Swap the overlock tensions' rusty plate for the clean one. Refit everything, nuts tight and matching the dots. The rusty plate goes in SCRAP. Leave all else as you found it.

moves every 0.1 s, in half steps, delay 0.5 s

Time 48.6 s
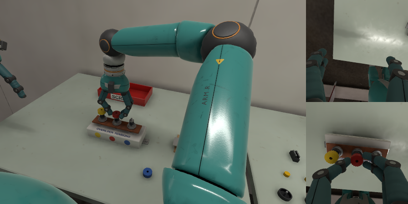C533 R475597371500600500599500489024t500479645i512519646m488519646e535525328 L388577366501600501599500485126t500575645i512426647m488426647e331535318

R503500500500384500500t500505498i500498499m500497499
R501498502501382502500t500506498i500497499m500496499
R503500500501380502500t500508497i500496499m500495498e509522508
R500500500502380499500m500494498
R500498500502382499500t500510497i500495499
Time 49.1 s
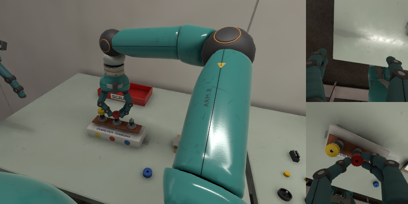C533 R475597371500600500596500529020t500480645i512517646m488517646e536527329 L388577366501600501599500485126t500575645i512426647m488426647e331535318

R500500500500382500500t500508498i500496499m500495499e507518505
R501500502501382502500
R500498500500380500500
R500500500500380500500e502518506
R500500500501380502500
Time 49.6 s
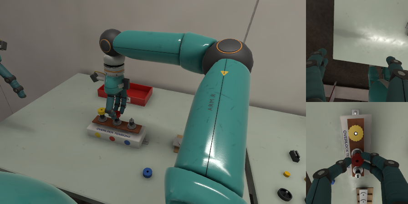C533 R475597371500600500504500600019t500481645i512516646m488516646e539535332 L388577366501600501599500485126t500575645i512426647m488426647e331535318

R500500500501382502500e501512504
R500500500502382499500
R500500500502380499500
R500500500500380500500e501516504
R500500497500382500500
